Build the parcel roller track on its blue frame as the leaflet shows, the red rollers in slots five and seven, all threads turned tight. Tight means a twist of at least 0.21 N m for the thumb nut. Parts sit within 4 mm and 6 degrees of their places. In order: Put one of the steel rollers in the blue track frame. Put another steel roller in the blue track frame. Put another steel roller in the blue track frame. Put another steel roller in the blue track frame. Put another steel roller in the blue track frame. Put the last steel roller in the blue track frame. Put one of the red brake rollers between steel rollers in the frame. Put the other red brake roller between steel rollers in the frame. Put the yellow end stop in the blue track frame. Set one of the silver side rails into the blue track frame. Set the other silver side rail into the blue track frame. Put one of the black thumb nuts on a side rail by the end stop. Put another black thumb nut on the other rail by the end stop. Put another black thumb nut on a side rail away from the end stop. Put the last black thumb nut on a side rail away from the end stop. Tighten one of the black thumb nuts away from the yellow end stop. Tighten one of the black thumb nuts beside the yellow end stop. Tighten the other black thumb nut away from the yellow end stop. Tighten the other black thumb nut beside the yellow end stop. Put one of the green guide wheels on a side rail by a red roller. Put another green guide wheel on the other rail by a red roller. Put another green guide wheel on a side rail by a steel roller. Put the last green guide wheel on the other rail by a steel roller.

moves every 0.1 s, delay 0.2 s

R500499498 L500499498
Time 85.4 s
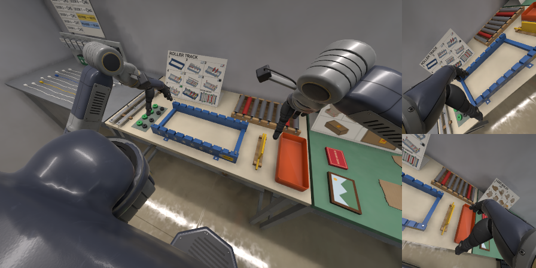C549 R557574324500600500557500582096t515488623i521606624m504606625r487607622l472604602e601539253 L453585361500600500443500418096t515512623i521394624m504394625r487393622l472396602e399587301 E535549

hold
Ri501500500r500489501l500498501
Ri502500500m501500500r500458494l502476507
Rm502500500r502436467l506446496
Rm502500500r503448447l507438468
Ri501500500r502477454l504461454
Rr501496475l502488462
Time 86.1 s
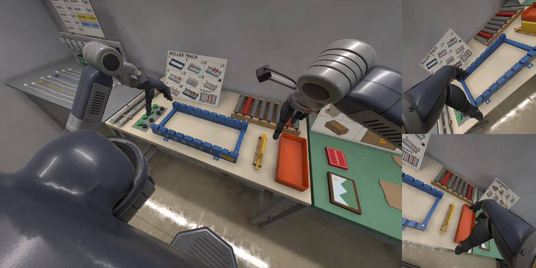C549 R557574324500600500557500582096t515488623i523605624m505606625r488564615l474579609e601539253 L453585361500600500443500418096t515512623i521394624m504394625r487393622l472396602e399587301 E535549

Rr500500493
Rt500501500i500499500m500499500r500499497l501500495
R507501493500497500500t500509501i500488501m500491500r500500498l500500498 L501497500500505500500
R516502483500492500500t500511501i500485501m500488500 L502494503500512500500
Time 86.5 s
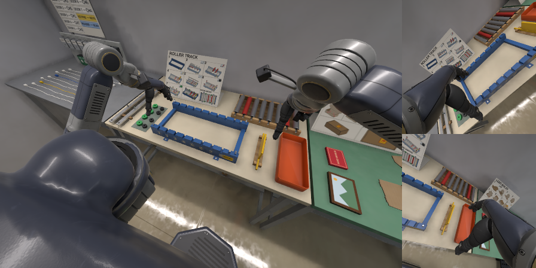C549 R557574324500600500557500582096t515488623i524605624m506606625r490540568l479539562e601539253 L453585361500600500443500418096t515512623i521394624m504394625r487393622l472396602e399587301 E535549

R526504473500488500500t500515501i500487500m500488500l500500499 L503492504501516500500
R533505466501485500500t500512500i500489500m500488500e531517450 L504491504501518500500
R536505462500483501500t500513500i500488500m500488500e529521442 L504491504500518500500
R536505461500482501500t500514500i500487500m500488500e522525440 L502492504500518500500
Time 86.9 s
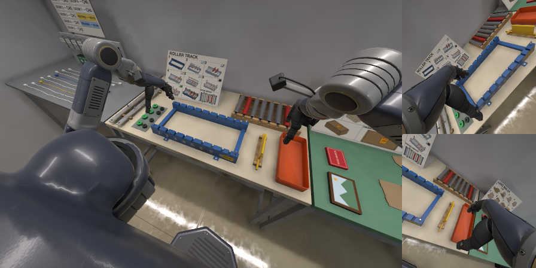C549 R563576318500600500548500588079t515499624i524591625m506595625r490540566l478539560e609543243 L454583363500600500431500428096t515512623i521394624m504394625r487393622l472396602e400586304 E535549

R536506462500482500500t500513500i500488500m500488500e516529439 L502493504500518500500
R537506463500482500500t500511500i500495500m500488500e509531442 L502492504500517500500e502486511
R537505462500482500500t500503500i500495500m500495500e502531445 L503492505500517500500e499482508
R537505461500482500500t500502500m500495500e497530450 L503492505501518500500e501482509
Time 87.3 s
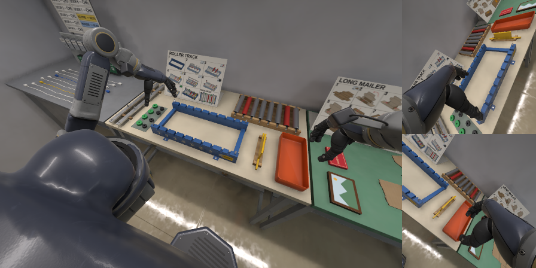C549 R579578302500600500523500597048t515515624i524576625m506581625r490540566l478539560e618553217 L455580365500600500413500450096t515512623i521394624m504394625r487393622l472396602e401582310 E535549

R537506462500482500500t500499500i500499500m500499500 L503492504501518500500e502482510
R537506463499482499500t501510498i500496499m500494498r500500499l500500499 L502492504500517500500e502480510
R536506463499483499500t500503500i500499500m500498500r500501500l501500500 L502493505500517500500e503477511
R534505465500483500500t500510498i500494499m500495499r500501499l501500499 L502493505500517500500e504476511
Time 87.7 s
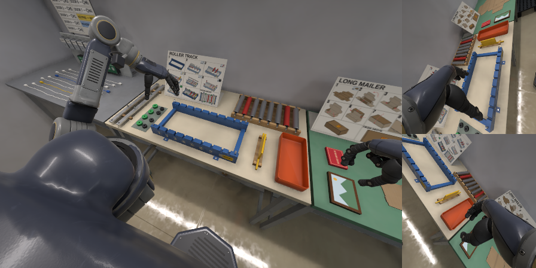C549 R595581285499600501496499600037t515520624i524572625m506573625r490540566l478539560e617567194 L456576368500600500403500475096t515512623i521394624m504394625r487393622l472396602e401574314 E535549

R529504470500485500500t499498501i500501501m500501501r500500501l501500500 L502494503500513500500e504483508
R522503476499489500500t500497501
R513502485499493499500t500495501
R505501493
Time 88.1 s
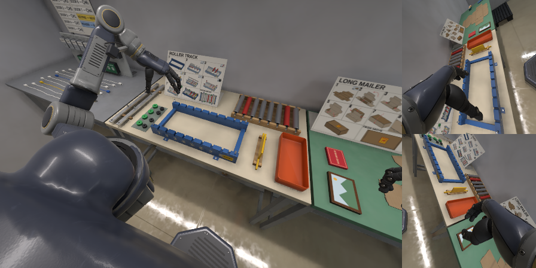C549 R610583271500600501472499596026t515527623i524568625m506569625r490540565l479539559e613575183 L457574370500600500400500499096t515512623i521394624m504394625r487393622l472396602e403565318 E535549

hold
R500500500500500500500
hold
hold
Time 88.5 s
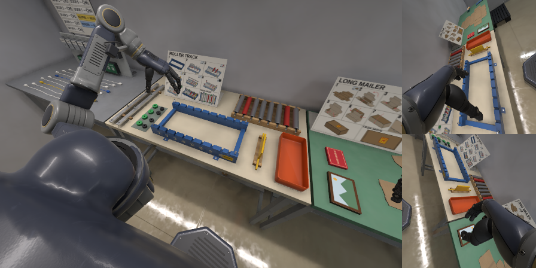C549 R614584267500600500466500594033t515522624i524571626m506571625r490540566l479539559e612576181 L457574370500600500400500500096t515512623i521394624m504394625r487393622l472396602e403565318 E535549

R499499499
hold
L499499498
hold
L499499498
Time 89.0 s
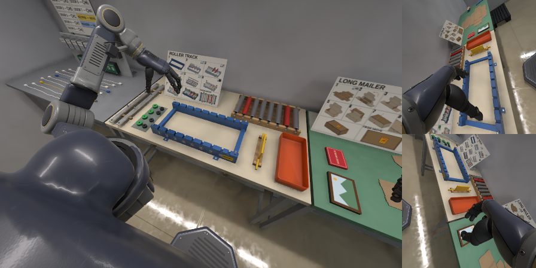C549 R614584267500600500466500594033t515522624i524571626m506571625r490540566l479539559e612576181 L457574370500600500400500500096t515512623i521394624m504394625r487393622l472396602e403565318 E535549

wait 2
R500501499 L500500499
R500506499e500506501 L500505499e500505501
R500513499e500514501 L500514499e500513501
R499520499e500520500 L499520499e500520500
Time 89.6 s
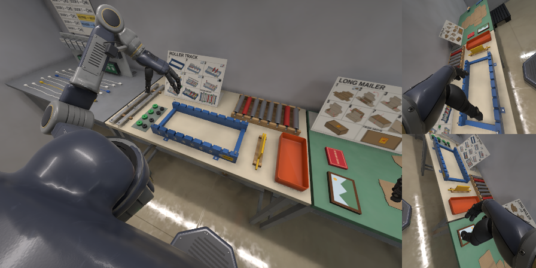C549 R614584267500600500466500594033t515522624i524571626m506571625r490540566l479539559e612576181 L457574370500600500400500500096t515512623i521394624m504394625r487393622l472396602e402565317 E535549

R499523499e500522500 L499522499e501522500
R500521498e500521500 L500521499e501521501
R500516498e501517501 L500516499e501517502
Re502509503 L500507499
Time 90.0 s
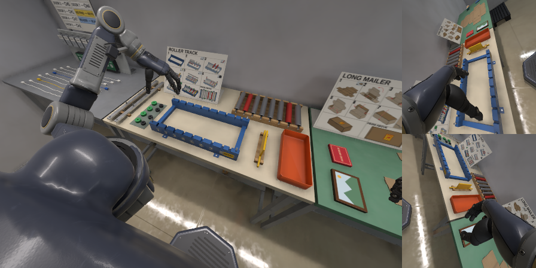C549 R614585267500600500466500594033t515522624i524571626m506571625r490540566l479539559e612576181 L457574370500600500400500500096t515512623i521394624m504394625r487393622l472396602e402566317 E535549

R499501499
hold
hold
R500500499
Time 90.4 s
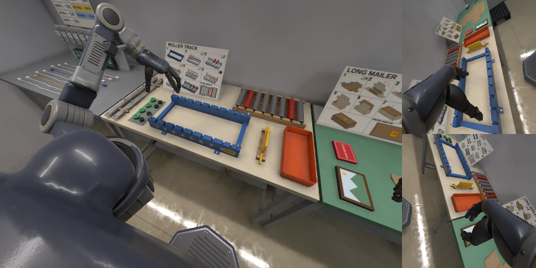C549 R614583267500600500466500594033t515522624i524571626m506571625r490540566l479539559e612575181 L457573370500600500400500500096t515512623i521394624m504394625r487393622l472396602e402564318 E535549

hold
B504500503
B512501510
B522502519
L501502502 B532504528
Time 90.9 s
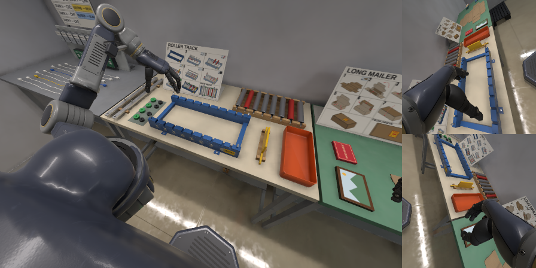C549 R614583267500600501466500594033t515522624i524571626m506571625r490540566l479539559e612576182 L457573370500600500400500500096t515512623i521394624m504394625r487393622l472396602e403565318 E535549

B541505535
B548506540
B552506544
B555507547
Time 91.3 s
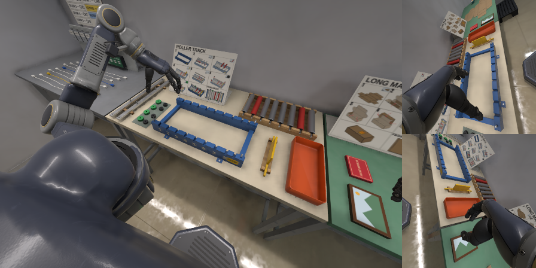C549 R614583267500600501466499594033t515522624i524571626m506571625r490540566l479539559e612576183 L457573370500600500400500500096t515512623i521394624m504394625r487393622l472396602e403565318 E535549

B556508548
B556508548
B554507546
B550506543
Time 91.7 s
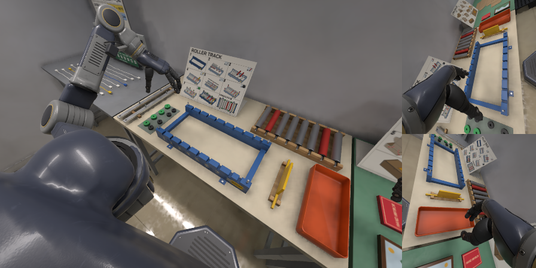C549 R614584267500600500466500594033t515522624i524571626m506571625r490540566l479539559e612576182 L457573370500600500400500500096t515512623i521394624m504394625r487393622l472396602e402565318 E535549

B544505537
B536504531
B528503524
B518502516
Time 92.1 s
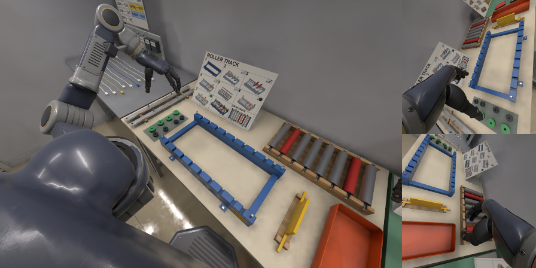C549 R613584267500600500466500594033t515522624i524571626m506571625r490540566l479539559e612576181 L457573370500600500400500500096t515512623i521394624m504394625r487393622l472396602e402565316 E535549

B508501507
hold
hold
hold
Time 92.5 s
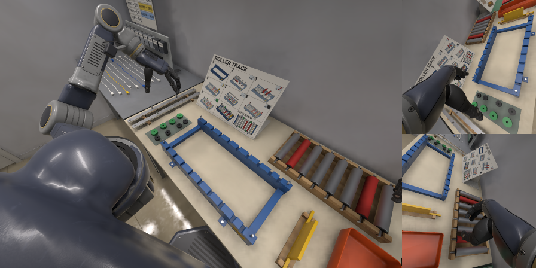C549 R613583266500600500466500594033t515522624i524571626m506571625r490540566l479539559e611576180 L457574369500600500400500500096t515512623i521394624m504394625r487393622l472396602e402565316 E535549

hold
hold
hold
hold
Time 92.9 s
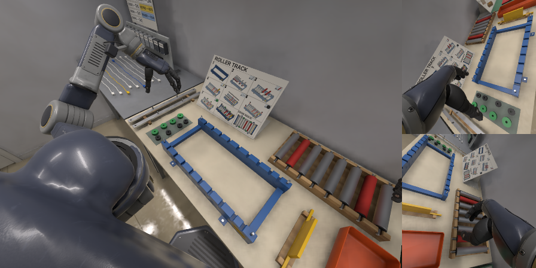C549 R614583267500600500466500594033t515522624i524571626m506571625r490540566l479539559e612576182 L457573370500600500400500500096t515512623i521394624m504394625r487393622l472396602e403565318 E535549

hold
hold
E499500
E486503
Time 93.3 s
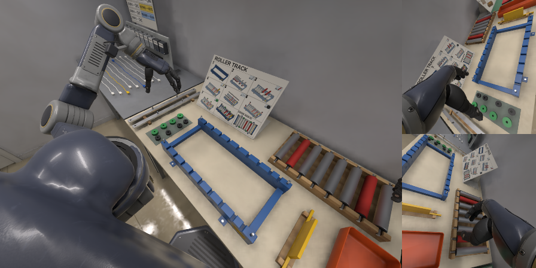C549 R614583267500600500466500594033t515522624i524571626m506571625r490540566l479539559e612576182 L457573370500600500400500500096t515512623i521394624m504394625r487393622l472396602e402565317 E535549

E459508
E426515
E402520
E394521
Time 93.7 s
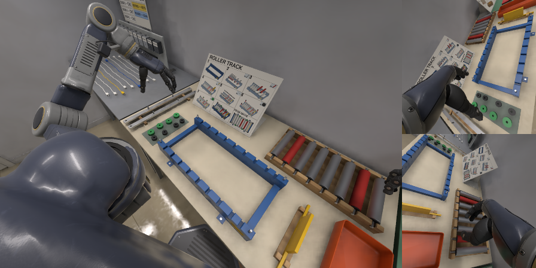C550 R611583274500600500460500592033t515522624i524571626m506571625r490540566l479539559e615575189 L449573368500600500400500494096t515512623i521394624m504394625r487393622l472396602e397565312 E531550

E406519
E435513
hold
hold
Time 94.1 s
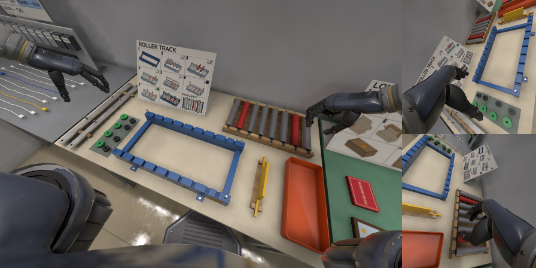C555 R581581320500600500426500567033t515522624i524571626m506571625r490540566l479539559e620574244 L395571338500600500412500453096t515512623i521394624m504394625r487393622l472396602e371563266 E507555

hold
hold
hold
hold
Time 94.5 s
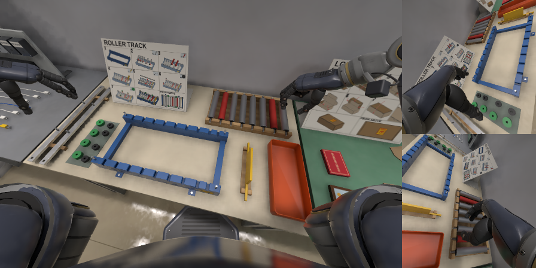C556 R570581330500600500418500558033t515522624i524571626m506571625r490540566l479539559e617573259 L383571325500600500418500443096t515512623i521394624m504394625r487393622l472396602e368562251 E500556

R507506506503497500500
R514514514506494501500
R519520521508492502500
R523524525510490501500
R526526527511489501500
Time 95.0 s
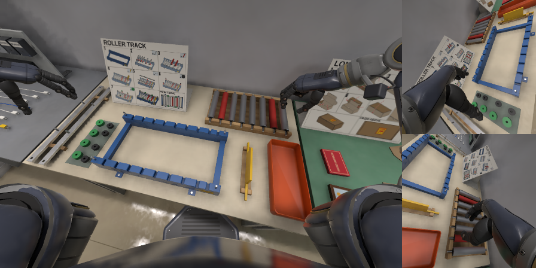C556 R573584334499600505416497554033t515522624i524571626m506571625r490540566l479539559e617576259 L383571325500600500418500443096t515512623i521394624m504394625r487393622l472396602e368562251 E500556

R526526528512489501500e493512507
R526526528512489501500e493508510
R527527528511489501500e492506514
R526528527511489501500e492504518
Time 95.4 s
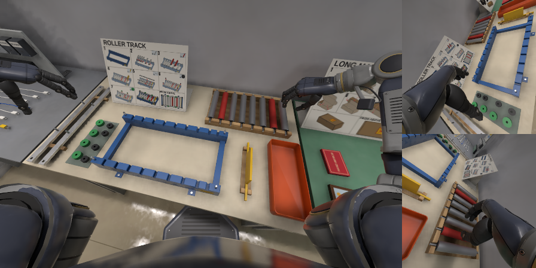C556 R583595346495598520409487538033t515522624i524571626m506571625r490540566l479539559e613583262 L382571325500600500418500443096t515512623i521394624m504394625r487393622l472396602e368562251 E500556

R524529526511490501500e491502520
R518532520509492500500e491503517
R512534512506494500500e491505513
R507529506503497500500e493505507
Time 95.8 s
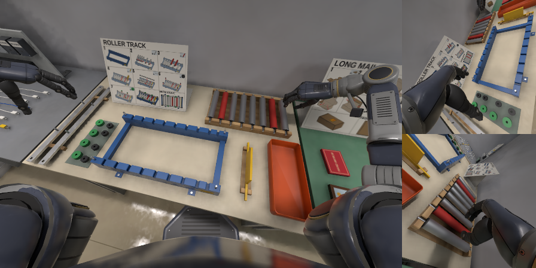C556 R594607359488593534404480520033t515522624i524571626m506571625r490540566l479539559e609585269 L382571325500600500418500443096t515512623i521394624m504394625r487393622l472396602e368562251 E500556

R503520502
R501510499501500499500
R500503499
hold
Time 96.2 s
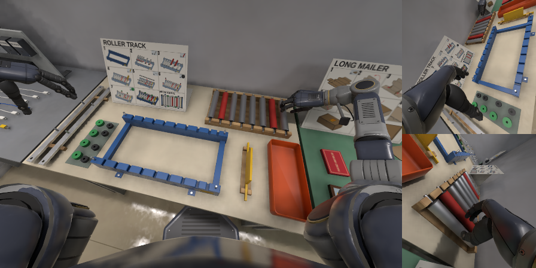C556 R598620363485591538403479514033t515522624i524571626m506571625r490540566l479539559e606587273 L382571325500600500418500443096t515512623i521394624m504394625r487393622l472396602e367562251 E500556

R500499499
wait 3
R500498498
hold
hold
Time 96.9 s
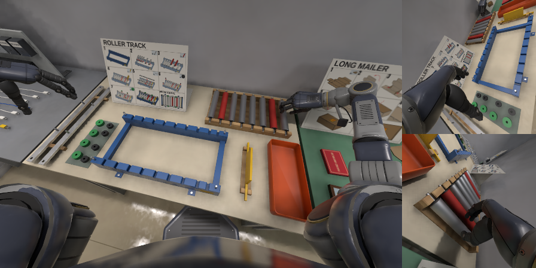C556 R598621363486591539403479514033t515522624i524571626m506571625r490540566l479539559e606587273 L382571325500600500418500443096t515512623i521394624m504394625r487393622l472396602e368562251 E500556

hold
R499508499
R498516500
R499518500
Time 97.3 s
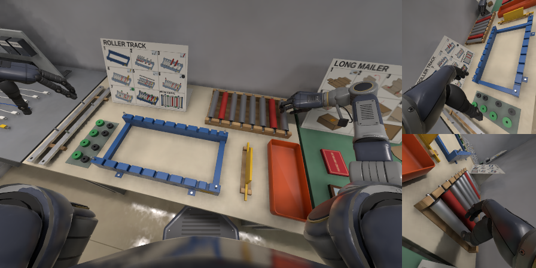C556 R598621363486591539403479514033t515522624i524571626m506571625r490540566l479539559e607587272 L382571325500600500418500443096t515512623i521394624m504394625r487393622l472396602e368562251 E500556

R500514499
R500508499
hold
hold
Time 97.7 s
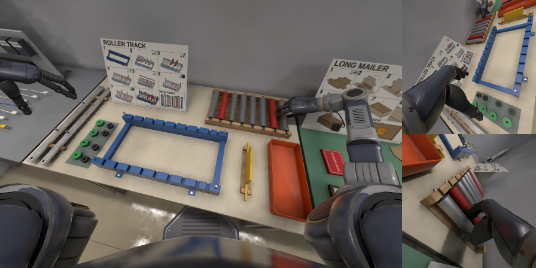C556 R597628363486591539403479514033t515522624i524571626m506571625r490540566l479539559e605590273 L382571325500600500418500443096t515512623i521394624m504394625r487393622l472396602e368562251 E500556

hold
Rt500506500i500494500m500495500
R500500499
Ri500493500m500495500
Rt500507499i499494499m500497499
Rt502524493i498486496m500490496r500500498l500500498
